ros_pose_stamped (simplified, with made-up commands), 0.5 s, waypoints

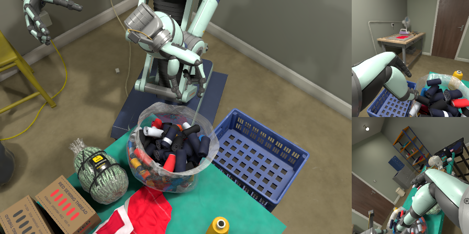R 539 -106 1045, 20 96 -22, 98 -20 1, 96, tips 15 -12 123, 21 106 124, 4 106 125, -13 107 122. L 561 233 914, 53 30 -80, 24 -95 -19, 23, tips 15 -21 124, 15 -74 125, 6 -44 74, -10 -40 66. Camera 1048 356 1517, -55 -18 -82, -31 95 0
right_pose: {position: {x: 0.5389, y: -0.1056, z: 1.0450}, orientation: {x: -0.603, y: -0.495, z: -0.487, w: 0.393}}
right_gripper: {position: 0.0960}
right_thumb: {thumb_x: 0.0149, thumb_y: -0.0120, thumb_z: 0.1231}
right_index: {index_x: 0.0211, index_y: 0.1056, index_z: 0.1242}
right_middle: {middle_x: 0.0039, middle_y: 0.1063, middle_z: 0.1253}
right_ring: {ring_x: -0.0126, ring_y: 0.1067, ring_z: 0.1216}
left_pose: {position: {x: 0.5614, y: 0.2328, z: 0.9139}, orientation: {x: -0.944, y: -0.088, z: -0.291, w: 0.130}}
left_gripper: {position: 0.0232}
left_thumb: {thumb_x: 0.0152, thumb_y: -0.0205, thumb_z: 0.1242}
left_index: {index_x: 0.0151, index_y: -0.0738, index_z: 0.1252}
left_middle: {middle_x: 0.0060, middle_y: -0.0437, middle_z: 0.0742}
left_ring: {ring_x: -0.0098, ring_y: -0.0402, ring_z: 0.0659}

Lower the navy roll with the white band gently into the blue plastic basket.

right_pose: {position: {x: 0.5390, y: -0.1058, z: 1.0448}, orientation: {x: -0.603, y: -0.495, z: -0.487, w: 0.393}}
left_pose: {position: {x: 0.6177, y: 0.1860, z: 0.8852}, orientation: {x: -0.988, y: 0.009, z: -0.083, w: 0.132}}
left_gripper: {position: 0.0218}
left_thumb: {thumb_x: 0.0151, thumb_y: -0.0210, thumb_z: 0.1241}
left_index: {index_x: 0.0151, index_y: -0.0718, index_z: 0.1252}
left_middle: {middle_x: 0.0061, middle_y: -0.0439, middle_z: 0.0741}
left_ring: {ring_x: -0.0095, ring_y: -0.0402, ring_z: 0.0658}
